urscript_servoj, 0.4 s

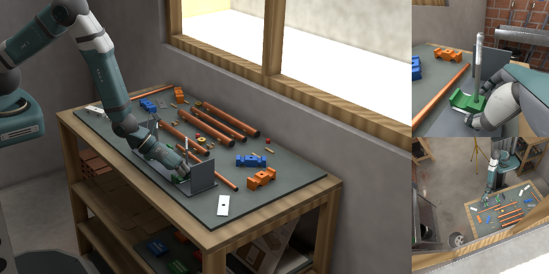R joints 50 44 121 -35 51, 447 -412 40, 59 2 -81, 2 -100 0, 26, tips 15 18 124, 15 75 126, 7 43 73. Torso joints 611. Base. Camera -236 -1500 853, 50 72 -47, 82 -57 -1
servoj([0.8800, 0.7697, 2.1077, -0.6050, 0.8873])
rq_move(185)
set_thumb([0.015, 0.018, 0.124])
set_index([0.015, 0.075, 0.126])
set_middle([0.007, 0.043, 0.073])
set_torso([0.611])
set_base([0.000, 0.000, 0.0000])

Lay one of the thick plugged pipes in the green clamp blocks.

servoj([0.8798, 0.6253, 2.1470, -0.5001, 0.8875])
rq_move(186)
set_index([0.015, 0.076, 0.126])
set_base([0.000, 0.000, 0.0002])
